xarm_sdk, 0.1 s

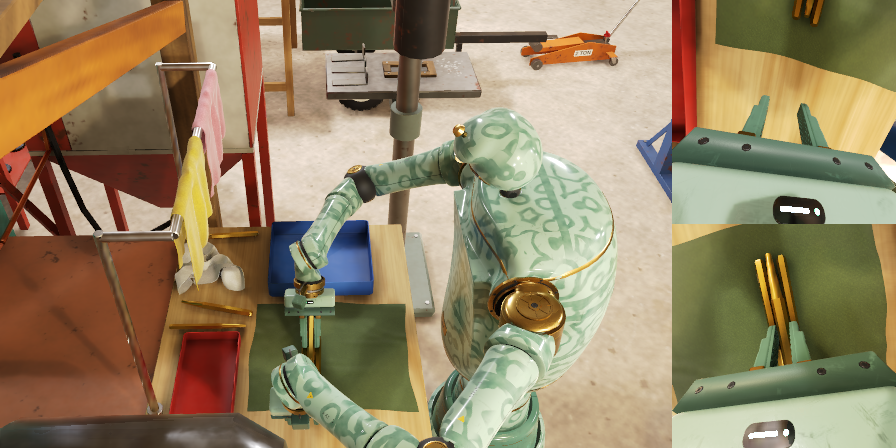R 454 18 28, -1 42 -91, 100 0 -1, 17. L 463 248 79, -1 -26 -97, -100 0 1, 40. Base. Camera 403 972 1235, -1 -75 -66, -100 1 0
right.set_servo_cartesian([454.2, 17.7, 28.4, -179.7, -25.0, 90.0])
right.set_gripper_position(128)
left.set_servo_cartesian([462.5, 247.8, 78.8, 179.3, -15.2, -89.6])
left.set_gripper_position(310)
base.move(0.0, 0.0, 0.0)

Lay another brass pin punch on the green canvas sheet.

right.set_servo_cartesian([454.2, 17.6, 29.2, -179.7, -25.1, 90.0])
right.set_gripper_position(62)
left.set_servo_cartesian([462.4, 247.9, 78.9, 179.3, -15.2, -89.6])
base.move(0.1, -0.1, 0.0)
